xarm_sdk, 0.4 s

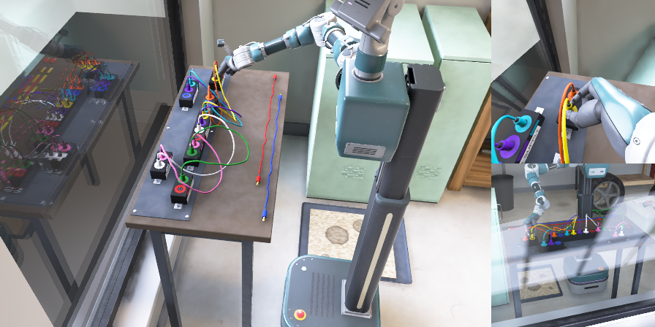R 585 -560 63, 62 5 -78, -1 -100 -7, 1, tips 16 36 124, 16 58 126, 7 45 62, -10 43 56, -22 42 50. Base. Camera 196 1061 1120, 12 -72 -69, -99 -16 0
arm.set_servo_cartesian([584.8, -560.0, 63.2, -174.8, -38.0, -3.5])
arm.set_gripper_position(5)
arm.move_thumb(15.5, 35.9, 123.8)
arm.move_index(15.9, 57.6, 125.5)
arm.move_middle(6.9, 45.2, 62.2)
arm.move_ring(-10.4, 42.7, 55.7)
arm.move_little(-22.1, 42.1, 50.5)
base.move(0.0, 0.0, 0.0)

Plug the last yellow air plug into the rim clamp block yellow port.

arm.set_servo_cartesian([584.4, -557.3, 48.9, -174.5, -37.5, -3.6])
arm.set_gripper_position(0)
arm.move_thumb(20.5, 73.9, 102.8)
arm.move_index(24.1, 19.7, 102.6)
arm.move_middle(6.8, 45.2, 62.2)
arm.move_ring(-10.2, 42.3, 56.0)
arm.move_little(-21.7, 42.1, 50.4)
